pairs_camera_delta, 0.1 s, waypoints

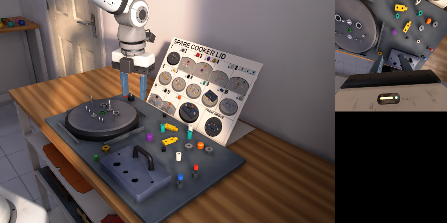R -97 -53 814, -3 88 48, 92 22 -34, 46. Base. Camera 557, 3 -87 -48

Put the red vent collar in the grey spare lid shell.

position x=-19 y=-16 z=+88 rotation rx=+0.0 ry=+2.7 rz=+1.5 grip=-11 | base forward=+0 left=+0 turn_left=+0.0
